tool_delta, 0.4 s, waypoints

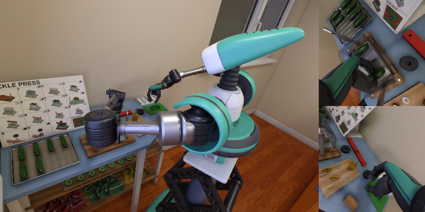R 46 565 981, 0 100 0, -90 0 43, 18, tips 15 30 125, 24 63 125, 6 63 126, -10 40 66, -21 39 60. L -139 652 771, 41 86 30, 70 -51 49, 23, tips 15 -27 124, 24 -65 126, 6 -65 126, -10 -43 56, -22 -42 51. Base. Camera 718, 8 52 85, 99 -15 0

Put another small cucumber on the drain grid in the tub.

R500500500500500500501t500499500m500501500r500500500l500500500 L500500500500500500506t501503500i500498500m500498500r500500500l500500500 B500500500
